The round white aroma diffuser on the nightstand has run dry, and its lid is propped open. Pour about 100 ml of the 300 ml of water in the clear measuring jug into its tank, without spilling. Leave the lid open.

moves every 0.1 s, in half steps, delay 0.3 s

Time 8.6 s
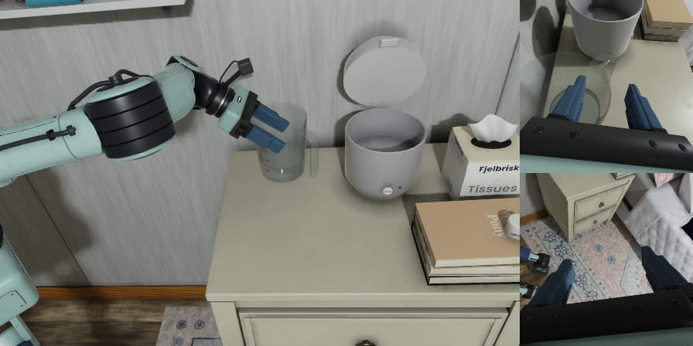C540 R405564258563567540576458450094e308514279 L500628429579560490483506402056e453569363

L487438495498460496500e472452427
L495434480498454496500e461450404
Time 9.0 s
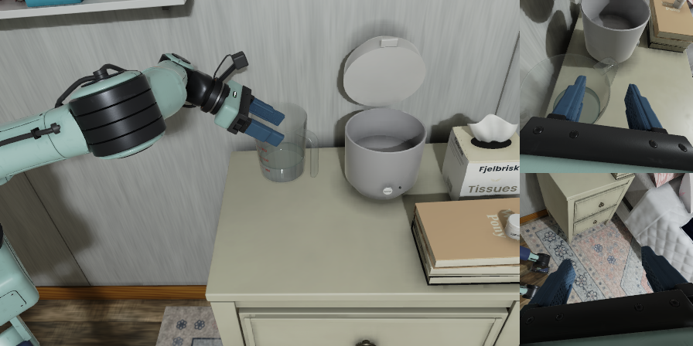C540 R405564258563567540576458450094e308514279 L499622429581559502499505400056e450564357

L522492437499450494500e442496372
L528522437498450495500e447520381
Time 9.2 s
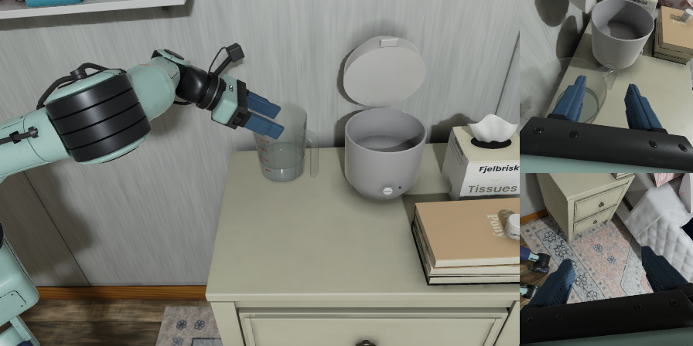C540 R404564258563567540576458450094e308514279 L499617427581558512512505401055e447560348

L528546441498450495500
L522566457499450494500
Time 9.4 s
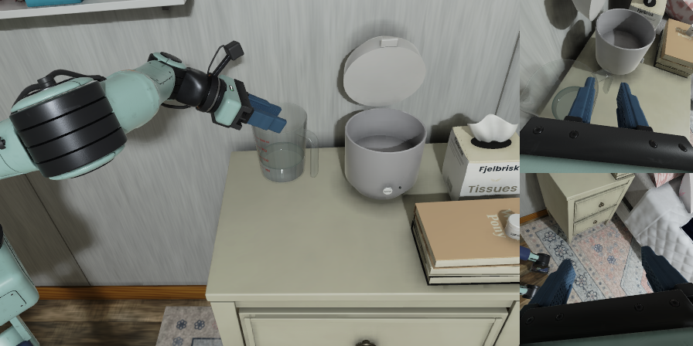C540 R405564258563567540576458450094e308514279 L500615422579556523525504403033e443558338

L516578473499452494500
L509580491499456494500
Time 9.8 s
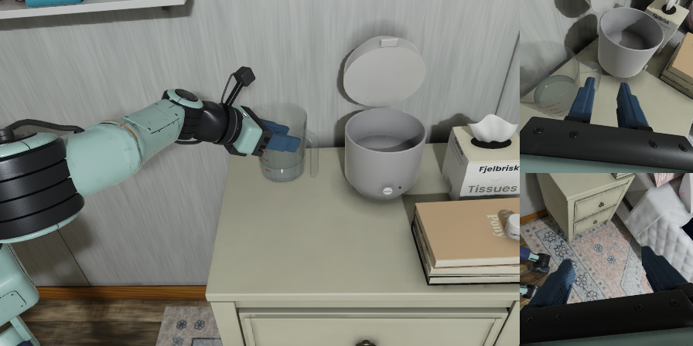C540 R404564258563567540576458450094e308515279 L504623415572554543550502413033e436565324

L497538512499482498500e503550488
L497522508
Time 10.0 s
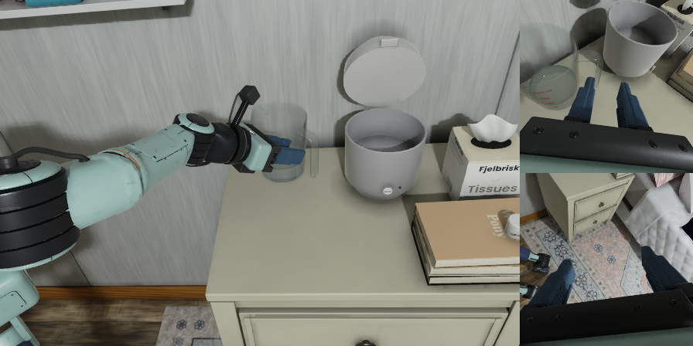C540 R405564258563567540576458450094e308515279 L505629414568554551560501420033e436570322

L497510503500496500500
hold
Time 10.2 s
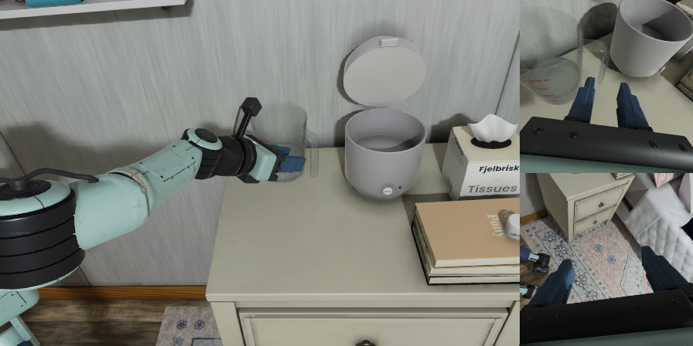C540 R405564258563567540576458450094e308514279 L504633416565553555565500424033e437575320

L500500500
hold
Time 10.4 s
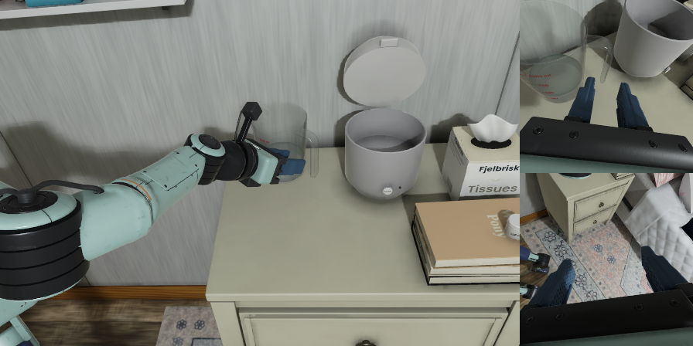C540 R405564258563567540576458450094e308514279 L504634416564553556566500425033e437577320

hold
L504504505500498500500
L510508508
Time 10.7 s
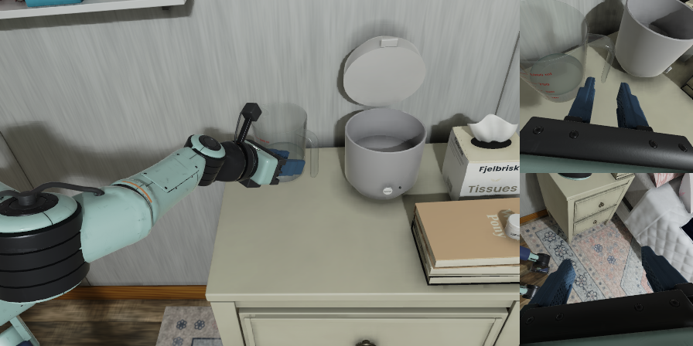C540 R405564258563567540576458450094e308514279 L504634416564553556566500425033e437577320

L521516517500494500500
L532524527500492500500
L541534538500490500500e532534538
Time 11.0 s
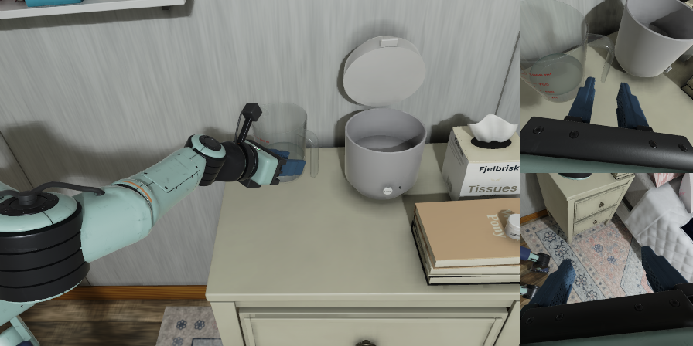C540 R404564258563567540576458450094e308514279 L504635416563553556566500425033e437577320

L547540547500490500500e536544545
L547542547
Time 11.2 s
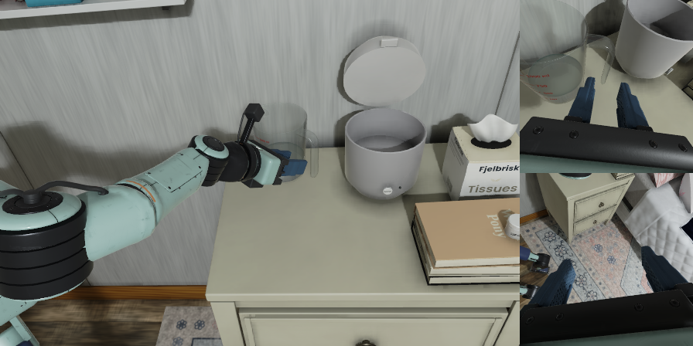C540 R404564258563567540576458450094e308514279 L506636418563553557567500426033e439578322

L543538542
L532528532
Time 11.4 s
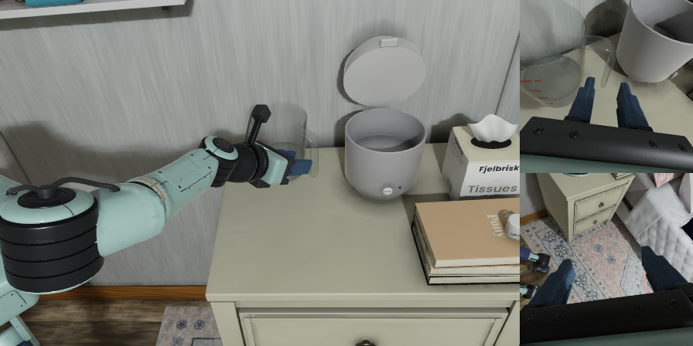C540 R404564258563567540576458450094e308514279 L510638421561553559569500428033e442581326

L522518521
L512510512
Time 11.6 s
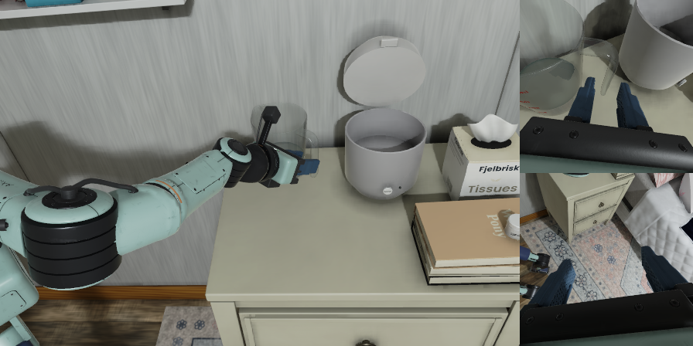C540 R405564258563567540576458450094e308514279 L513642424560553560571500429033e444584330

hold
hold
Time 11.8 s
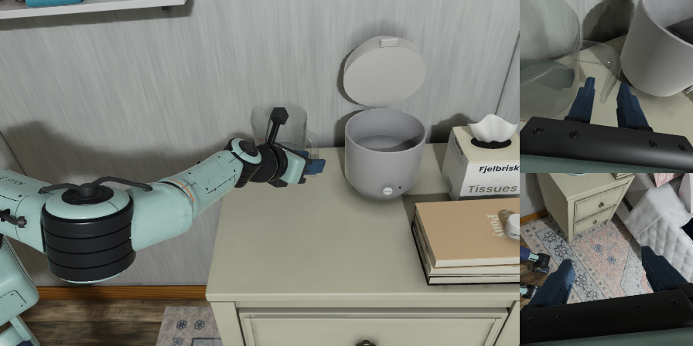C540 R405564258563567540576458450094e308514279 L516644427559553560571500430033e446585332

L500500500500500500467
hold
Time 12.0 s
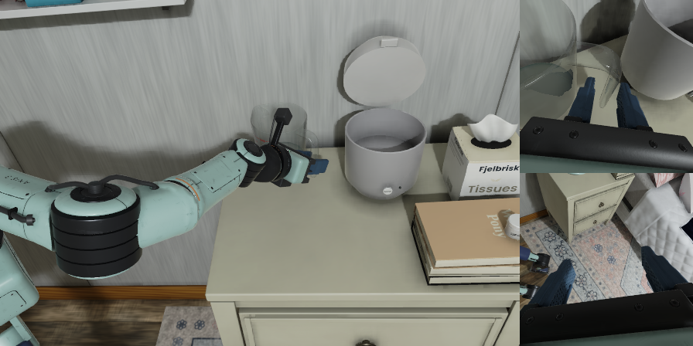C540 R405564258563567540576458450094e308514279 L517645428560553560571500430033e446586333

L500500500
hold
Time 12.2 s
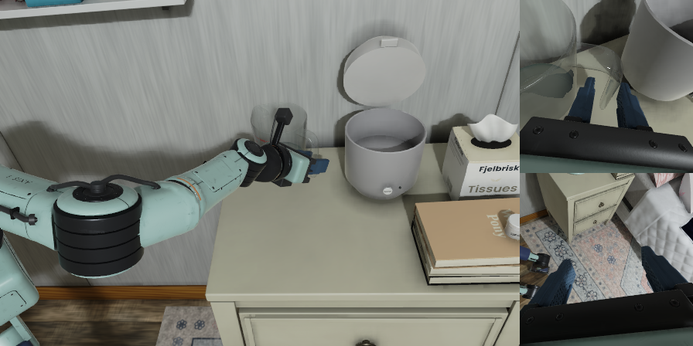C540 R405564258563567540576458450094e308514279 L517645428560553560571500430028e446586333

hold
L500494500
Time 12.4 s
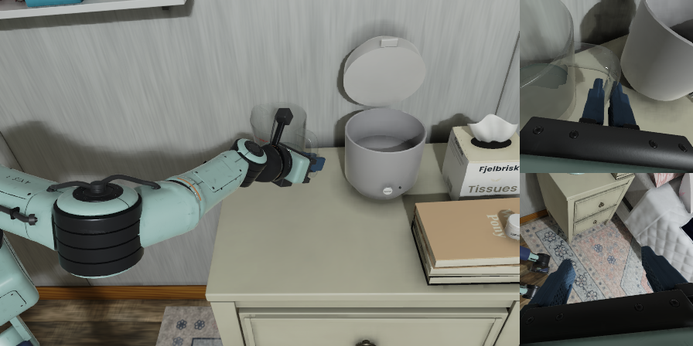C540 R405564258563567540576458450094e308514279 L517645428560553560571500430013e446586333

L500488500
L500472500
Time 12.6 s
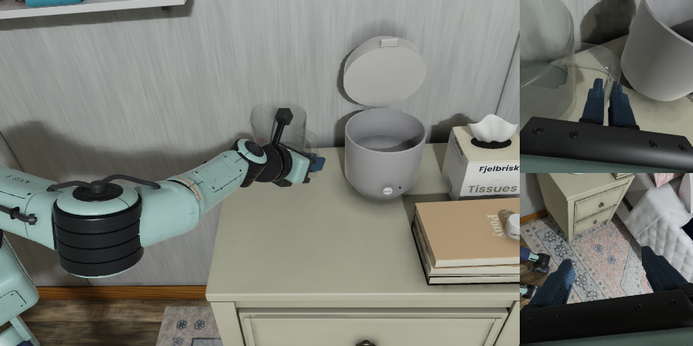C540 R405564258563567540576458450094e308514279 L517645428559553560571500430013e446586333

L500458500
L500450500
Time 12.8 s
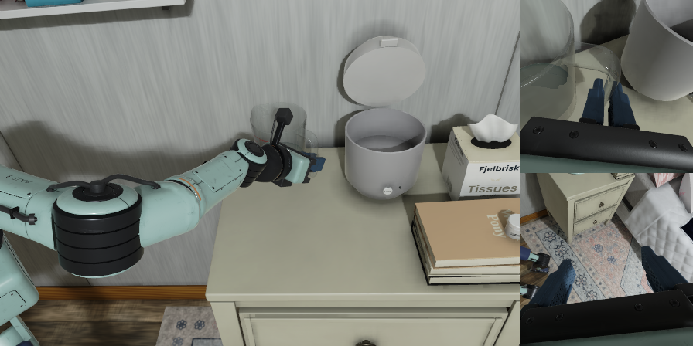C540 R405564258563567540576458450094e308514279 L517645428559553560571500430013e446585333

L500448500
L498454501
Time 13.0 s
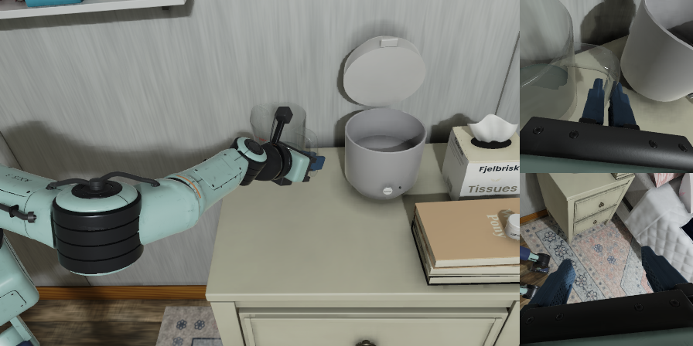C540 R405564258563567540576458450094e308514279 L517643428560553560571500430013e446583333

L500464500
L498478501
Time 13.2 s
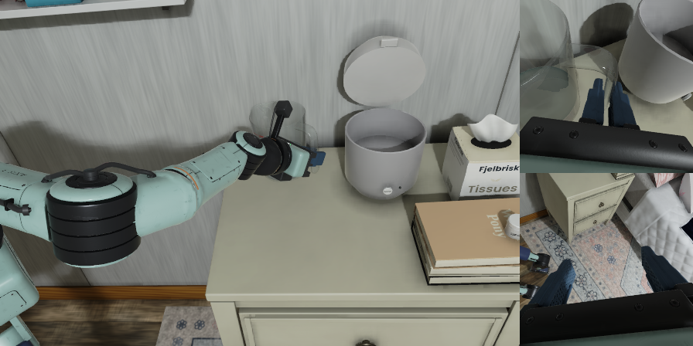C540 R405564258563567540576458450094e308514279 L517639428560553560571499430013e446579334

hold
L498494501503500503500
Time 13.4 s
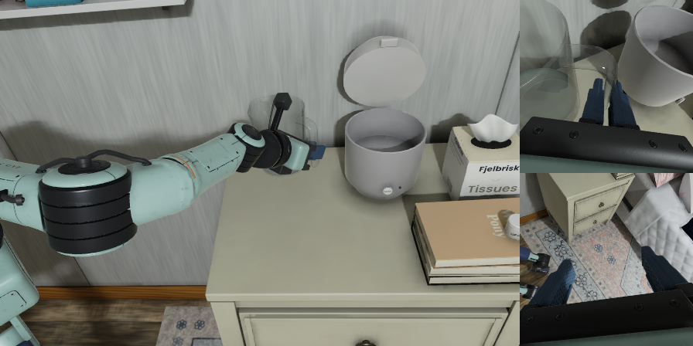C540 R405564258563567540576458450094e308514279 L517636428560554560571499430013e446575334

hold
hold
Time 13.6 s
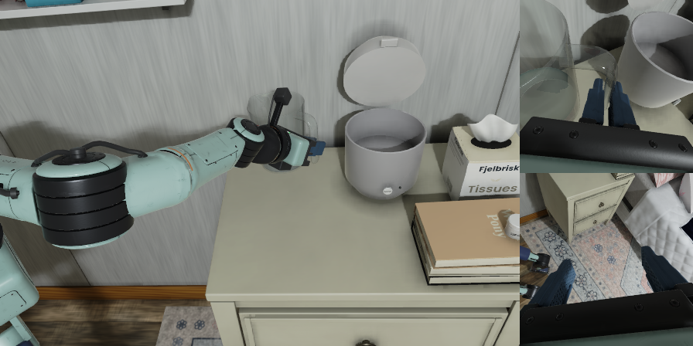C540 R405564258563567540576458450094e308514279 L517634428560553560571499430013e445574334

hold
L499488498503502501500
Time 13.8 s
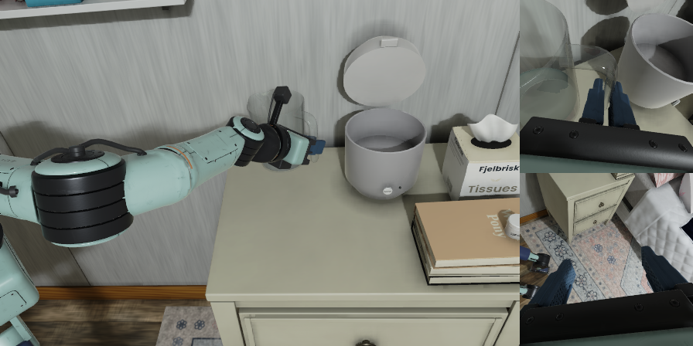C540 R405564258563567540576458450094e308514279 L517634428560553560571499430013e445574334

L498476495502506499500
L495458489501514497500
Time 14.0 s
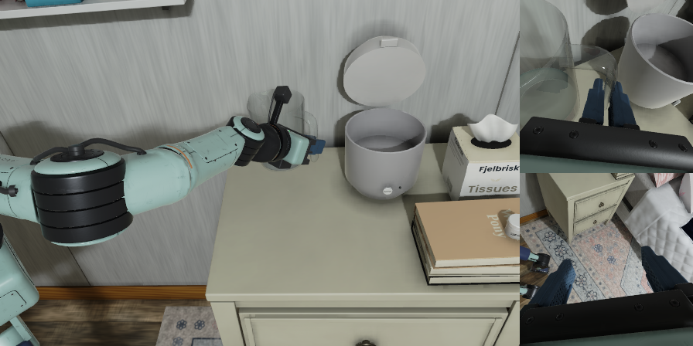C540 R405564258563567540576458450094e308514279 L517634428560553560571500430013e445574334

L493444484498524496500
L492432473496534495500
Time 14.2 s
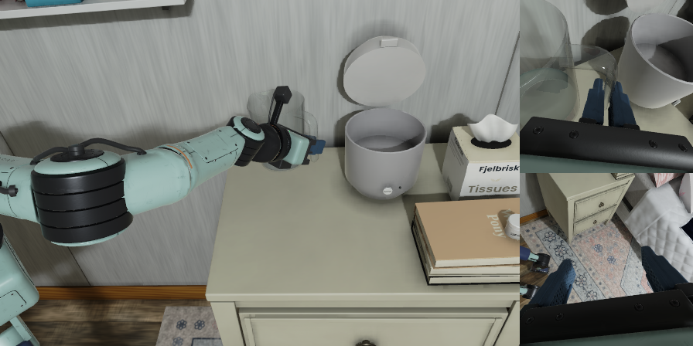C540 R405564258563567540576458450094e308514279 L517633428560553560571500429013e445574334

L490428463493540494500e489466496
L489430452493546494500
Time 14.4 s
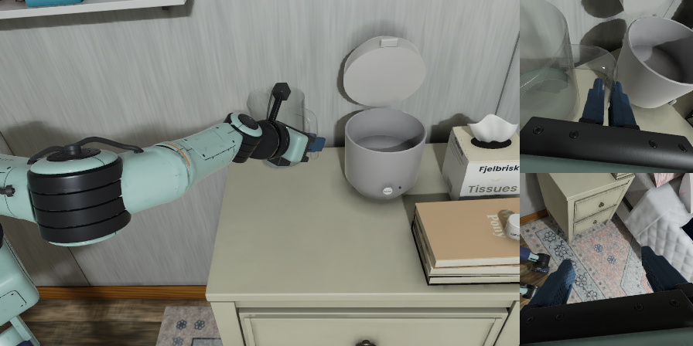C540 R405564258563567540576458450094e308514279 L517630427563553557568498427013e444572333

L489434441493548494500
L488440431493550494500
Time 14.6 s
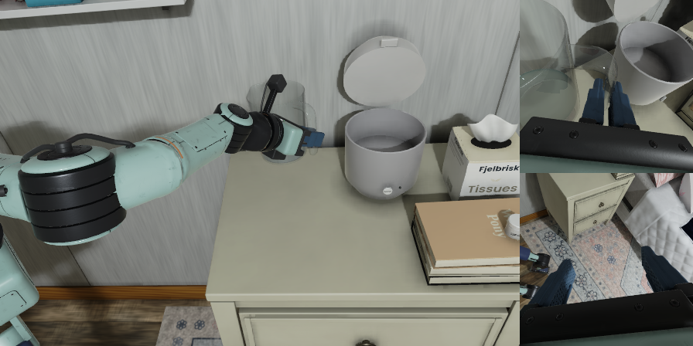C540 R405564258563567540576458450094e308514279 L516625425569553550561496421013e443569332

L491444421491550495500
L493450411489550496500e483452506
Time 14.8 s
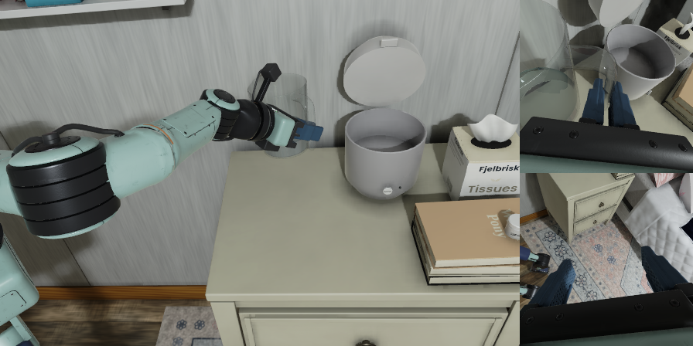C540 R405564258563567540576458450094e308514279 L516620421575553539550493414013e443566332

L498454402488550497500e482456504
L503460395486550498500e483460506
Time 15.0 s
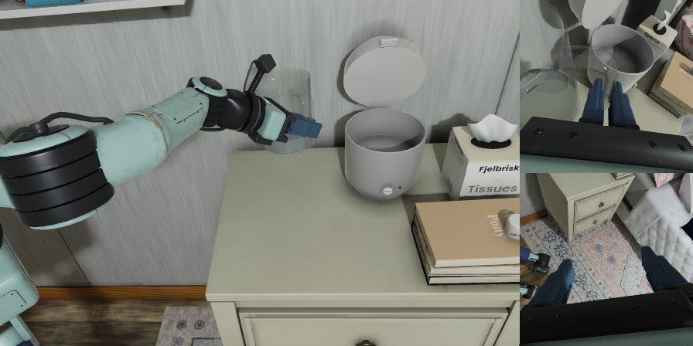C540 R405564258563567540576458450094e308514279 L515615416581552527538490408013e441562333

L509462393486548498500e484460509
L519464395481548497500e490464518
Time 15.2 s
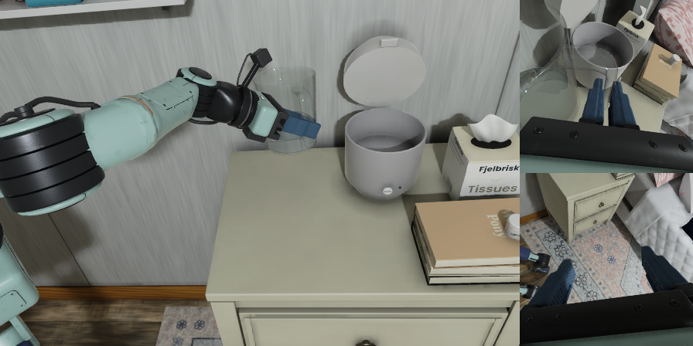C540 R405564258563567540576458450094e308514279 L514611409584552514525486404013e440558333

L530466401478546499500e499470527
L544468412472542502500e508478542
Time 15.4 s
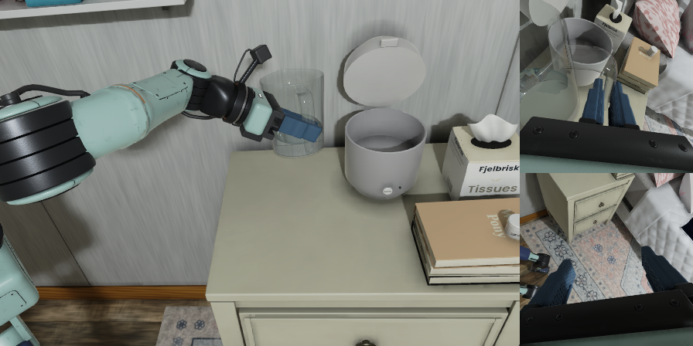C540 R405564258563567540576458450094e308514279 L515608401586552501512481402013e439555334

L556470424470538502500e518486554
L568472441467532504500e529498568
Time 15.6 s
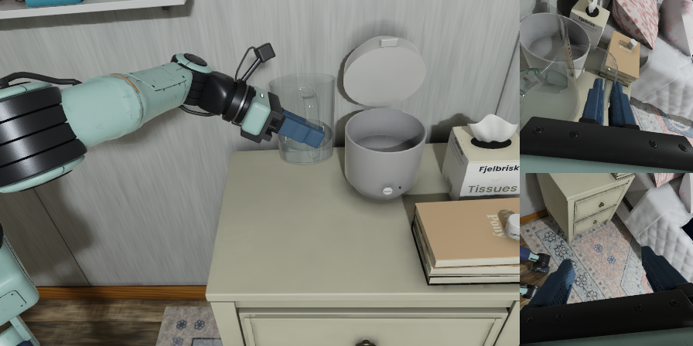C540 R405564258563567540576458450094e308514279 L516606393585551487499476403013e438552336

L575470457463528506500e537510578
L574472475460522509500e541522587
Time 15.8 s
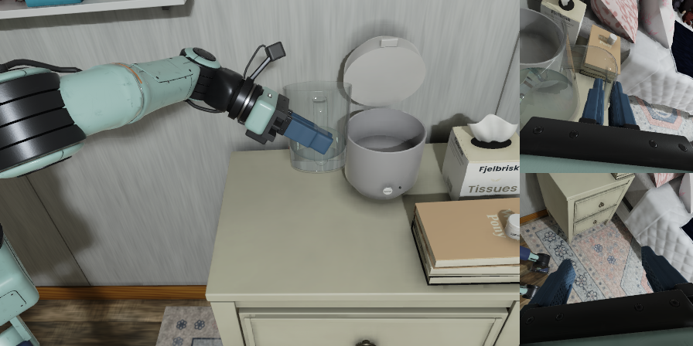C540 R405564258563567540576458450094e308514279 L520603386582550472488468406013e439551340

L569472488457518511500e540530589
L557474500457512513500
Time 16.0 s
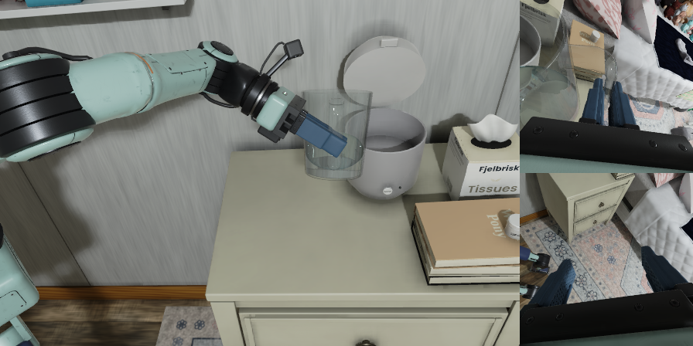C540 R405564258563567540576458450094e308514279 L525602381579547460480458411013e442551345

L544474509459506512500
L528474518463502510500
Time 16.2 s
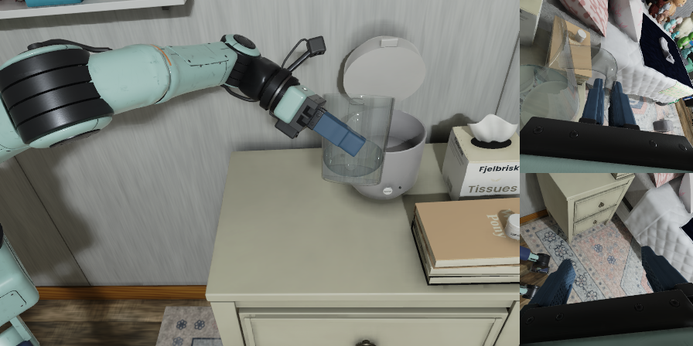C540 R405564258563567540576458450094e308514279 L531600378574544450475448418013e445553352

L516476521467500509500
L511476524469500510500
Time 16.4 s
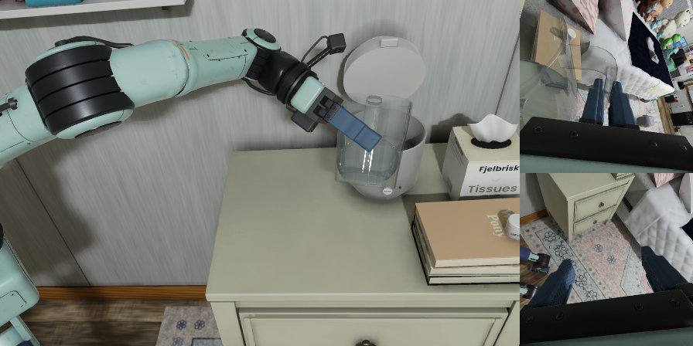C540 R405564258563567540576458450094e308514279 L536598378570540441475437426013e448555359

L508476523473500508500
L508478523475498509500
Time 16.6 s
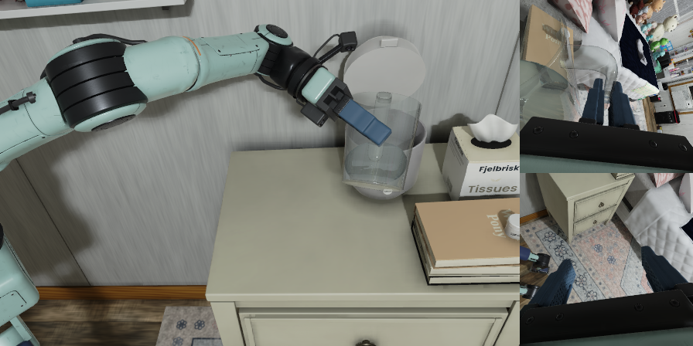C540 R405564258563567540576458450094e308514279 L538596380569536437476429434013e449557364

L507480521477498508500
L506482519480498505500
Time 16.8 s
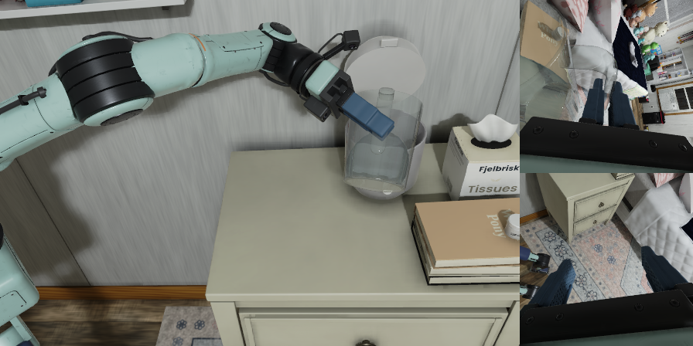C540 R405564258563567540576458450094e308514279 L539594381568532434478423440013e449558368

L505484520482500504500
L504486518486500502500
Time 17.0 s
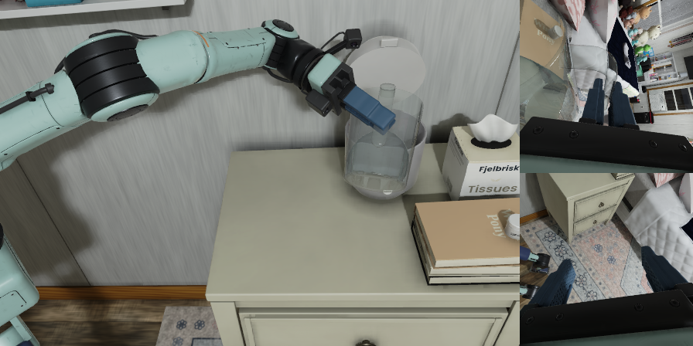C540 R405564258563567540576458450094e308514279 L540593383567529432481418446013e450558371

L504488514487500501500
L501492508492500501500
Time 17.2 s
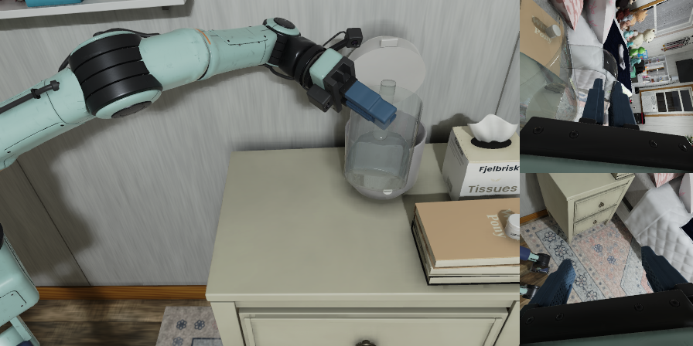C540 R405564258563567540576458450094e308514279 L540591385567526431482415450013e450559373

L502494505494500501500
hold
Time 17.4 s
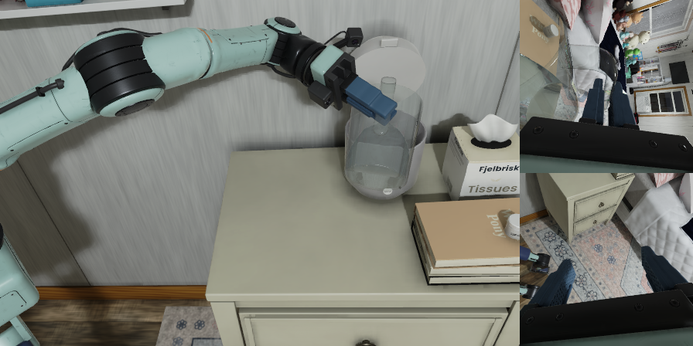C540 R405564258563567540576458450094e308514279 L540591386567524429483413454013e450560375

hold
hold
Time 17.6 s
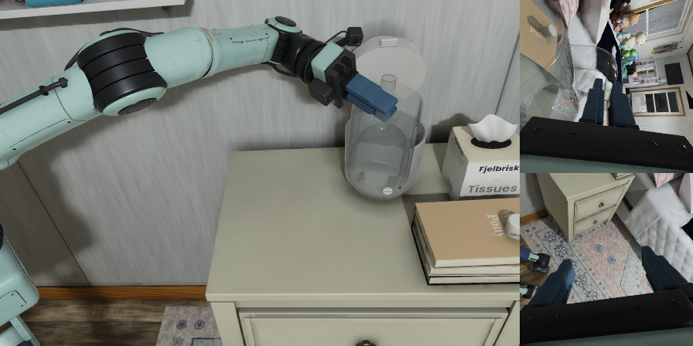C540 R405564258563567540576458450094e308514279 L541590387567522429483412456013e450560376

hold
hold
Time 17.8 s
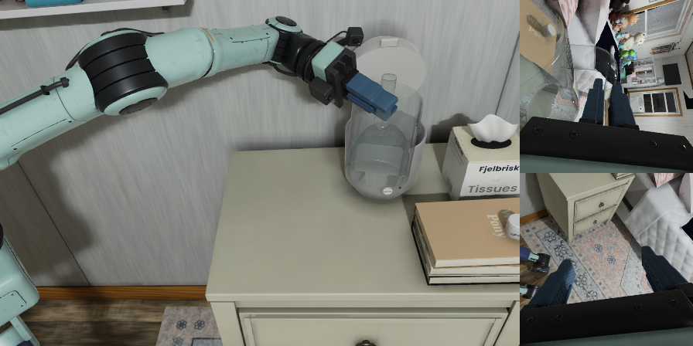C540 R405564258563567540576458450094e308514279 L541590387567522429484411457013e450561377

hold
hold
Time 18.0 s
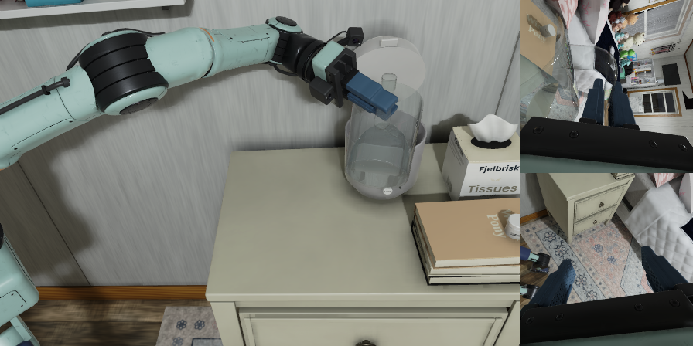C540 R405564258563567540576458450094e308514279 L541590387567522429484411458013e450561377

hold
hold
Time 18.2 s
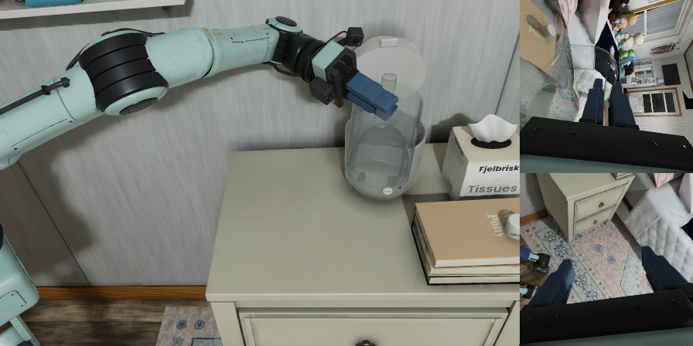C540 R405564258563567540576458450094e308514279 L541590387567522429484411458013e450561377

hold
hold
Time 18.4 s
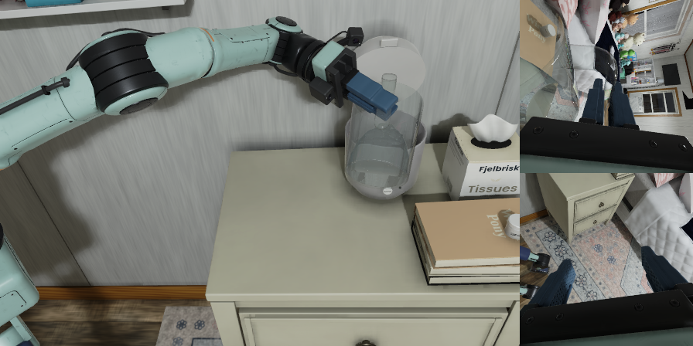C540 R405564258563567540576458450094e308514279 L541590387567522429484411458013e450561377

hold
L498498501500500500500
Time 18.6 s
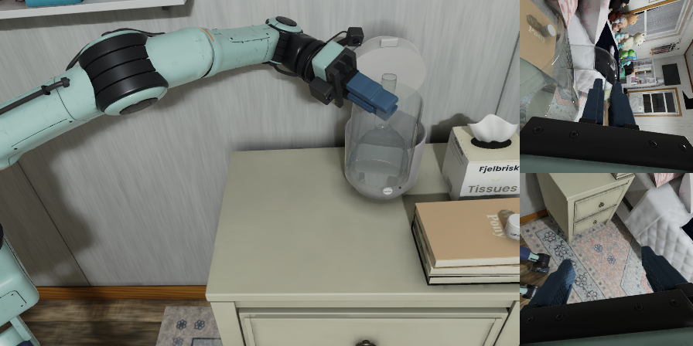C540 R405564258563567540576458450094e308514279 L541590387567522429484411458013e450561377

L499500498
L497502493505500498500
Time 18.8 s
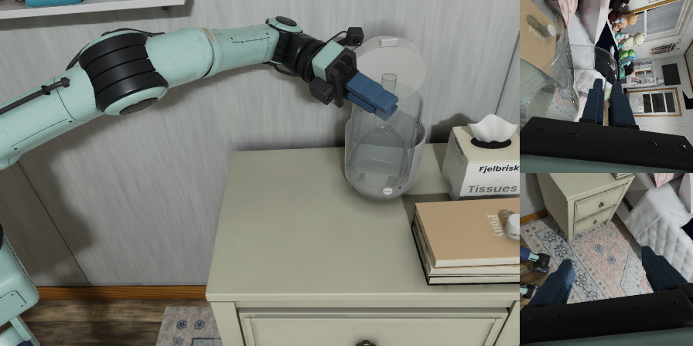C540 R405564258563567540576458450094e308514279 L541590387567522429483411458013e450561377

L495508485514500496500e500496471
L491516475526500490500
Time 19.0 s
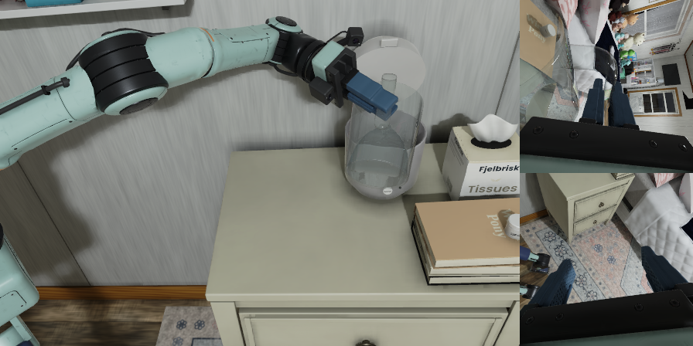C540 R405564258563567540576458450094e308514279 L541590387567522429484411458013e450561377

L488524468534500489500
L488526468535500486500
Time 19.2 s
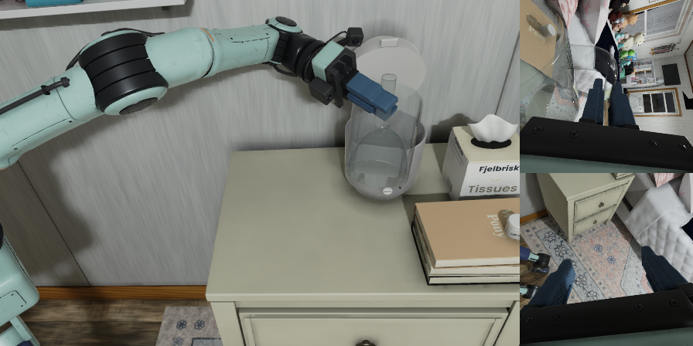C540 R405564258563567540576458450094e308514279 L541590386567522429483412457013e450560375

L490520474532500488500
L493512484
